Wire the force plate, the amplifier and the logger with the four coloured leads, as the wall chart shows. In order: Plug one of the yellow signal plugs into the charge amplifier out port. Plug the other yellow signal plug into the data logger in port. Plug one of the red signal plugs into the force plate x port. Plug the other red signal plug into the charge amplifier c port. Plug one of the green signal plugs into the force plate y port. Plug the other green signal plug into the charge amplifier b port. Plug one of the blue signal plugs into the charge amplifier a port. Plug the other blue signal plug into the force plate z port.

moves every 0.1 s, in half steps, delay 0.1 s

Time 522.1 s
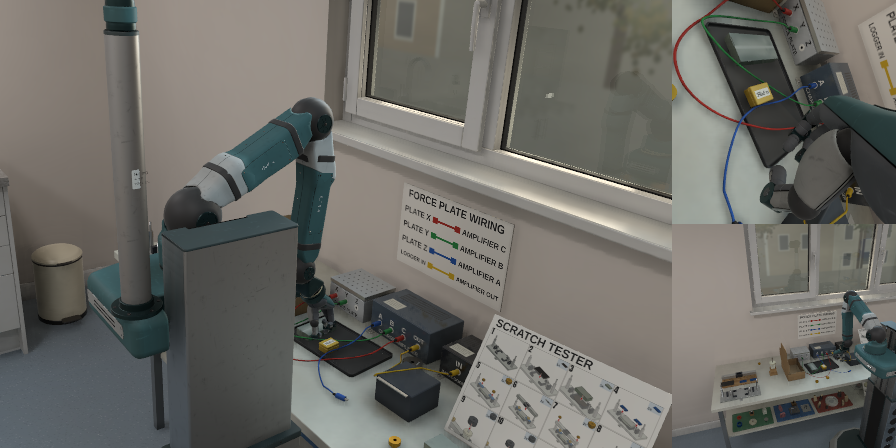C521 R503724628517595475540516590011t518529606i518566608m506544574e488580617

R478488523490466490500
R478488523490466490500
R478488523492466490500
R478486523492466490500
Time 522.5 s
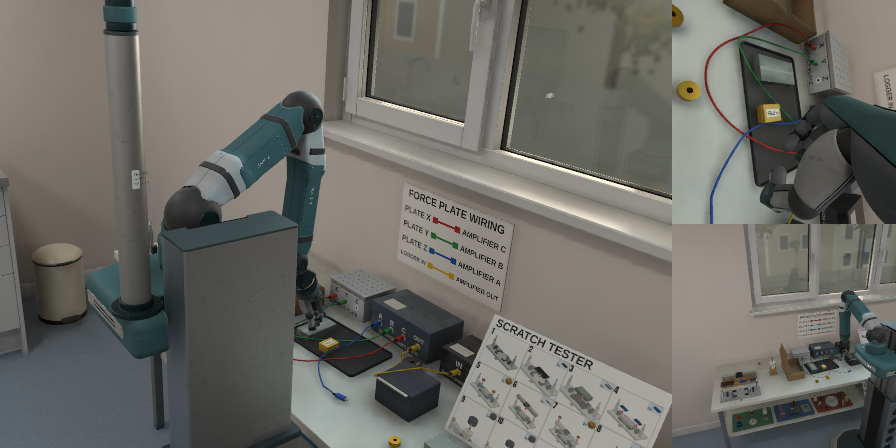C521 R499721633531592475517520596011t518529606i518566608m506544574e482577620

R478486521492466490500
R478488521492466490500
R478488521492466490500
R480488521494468489500
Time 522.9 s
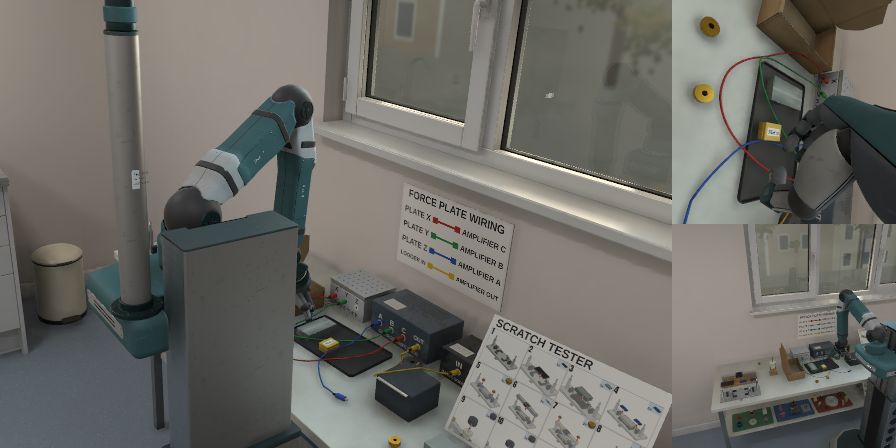C521 R495718637545587479493526596011t518529606i518566608m506544574e477574623

R479488519494472489500
R483490514494476491500
R488494511497482495500
hold
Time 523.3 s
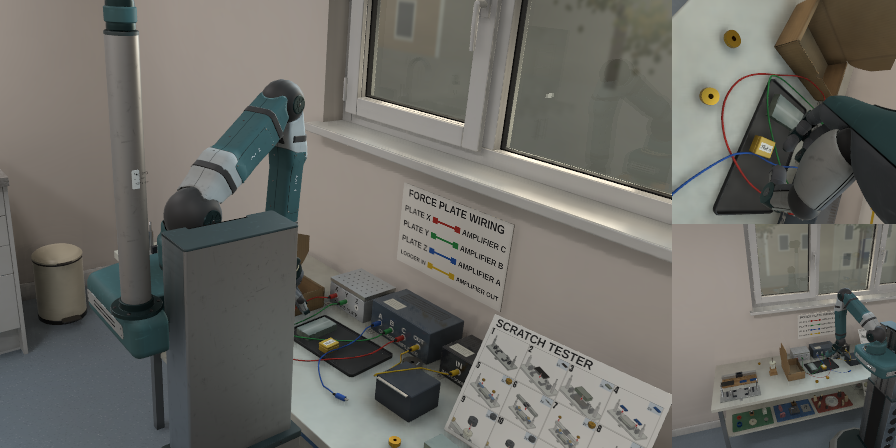C521 R491715641555582486476532592011t518529606i518566608m506544574e473573624

R498498502500498500500
hold
hold
R500500500500500500500 B499500500
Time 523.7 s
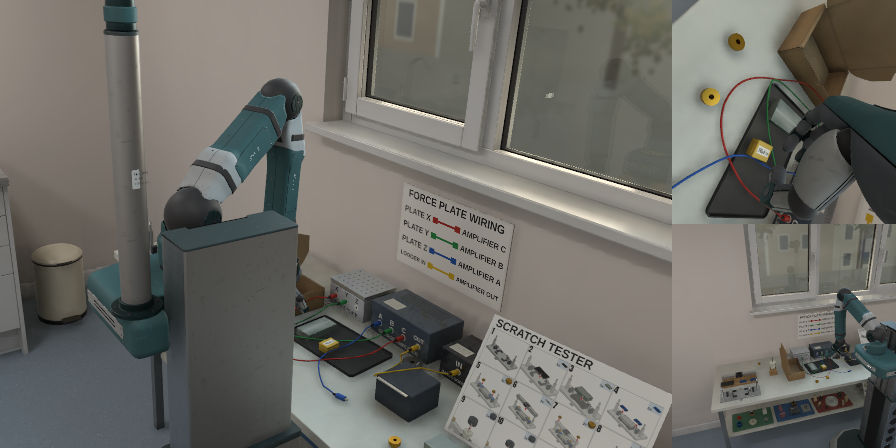C521 R491715642556582487474532591011t518529606i518566608m506544574e472573624

B493500500
B481500500
B467500500
B455500500
